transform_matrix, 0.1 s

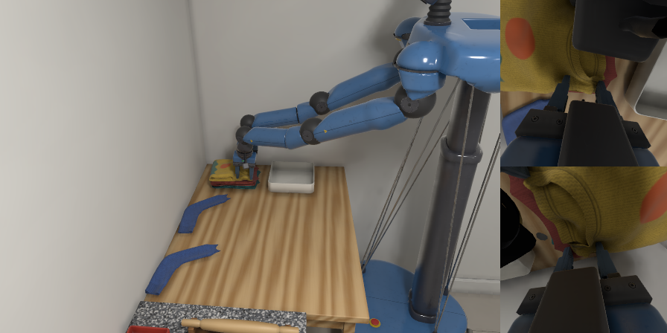R 730 -145 62, 14 -19 -97, 98 17 11, 44. L 703 -21 61, 12 -19 -97, -98 -18 -8, 50. Base. Camera 196 1404 937, 28 -83 -48, -95 -29 -5
right matrix: -0.149 0.979 0.140 0.730 0.967 0.173 -0.185 -0.145 -0.206 0.108 -0.973 0.062; gripper: 0.044
left matrix: 0.157 -0.981 0.117 0.703 -0.965 -0.177 -0.192 -0.021 0.209 -0.083 -0.974 0.061; gripper: 0.050
base: 0.000 0.000 0.000

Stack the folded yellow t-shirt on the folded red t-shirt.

right matrix: -0.154 0.981 0.114 0.726 0.966 0.174 -0.194 -0.146 -0.210 0.081 -0.974 0.056; gripper: 0.050
left matrix: 0.160 -0.982 0.100 0.700 -0.965 -0.177 -0.192 -0.021 0.206 -0.066 -0.976 0.056
